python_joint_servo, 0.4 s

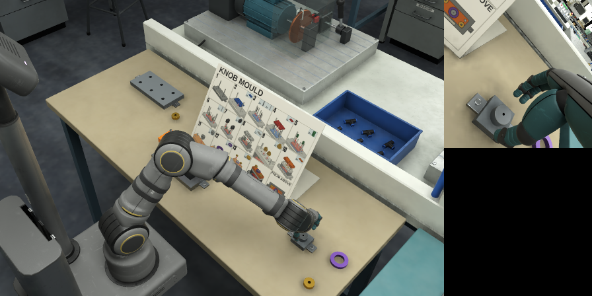R joints 12 30 -43 100 68 50 -89, 452 -286 51, 0 0 -100, 100 0 0, 52, tips 13 7 104, 18 72 106, 3 71 105. Torso joints 487. Base. Camera -243 -663 1151, 49 50 -71, 72 -70 0
arm.servo_j([0.205, 0.528, -0.744, 1.743, 1.183, 0.869, -1.560])
arm.gripper.move(0.052)
arm.move_thumb(0.013, 0.007, 0.104)
arm.move_index(0.018, 0.072, 0.106)
arm.move_middle(0.003, 0.071, 0.105)
torso.move(0.487)
base.move(0.000, 0.000, 0.000)

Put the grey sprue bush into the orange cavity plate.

arm.servo_j([0.231, 0.561, -0.706, 1.768, 1.241, 0.836, -1.626])
arm.gripper.move(0.038)
arm.move_thumb(0.013, 0.014, 0.104)
arm.move_index(0.018, 0.064, 0.106)
arm.move_middle(0.004, 0.063, 0.105)
